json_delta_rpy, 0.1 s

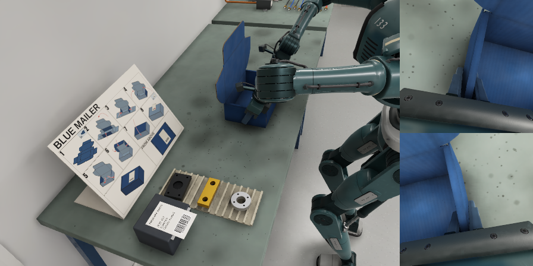R 471 -116 24, 44 -1 -90, -2 -100 0, 10. L 473 122 24, 44 -2 -90, -1 -100 2, 16. Base. Camera 195 972 773, 37 -65 -67, -91 -40 -11

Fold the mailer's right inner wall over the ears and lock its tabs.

{"right": {"position": {"x": 0.1, "y": -0.1, "z": -0.3}, "rotation": {"roll": 0.2, "pitch": 0.0, "yaw": 0.2}, "grip": 0.22}}
